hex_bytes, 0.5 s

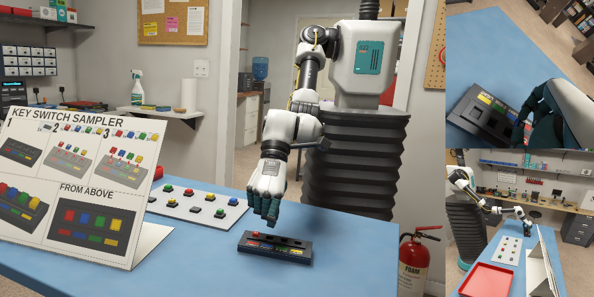R 119 327 683, 0 100 0, -30 0 -95, 3, tips 18 33 106, 18 58 107, 7 45 63, -10 43 56, -22 42 51. Base. Camera 1234, 1 23 97, 100 -4 0

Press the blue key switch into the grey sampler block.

7ED80087F8068007E4FFF800800800800800800800800800800800800800800800800800800
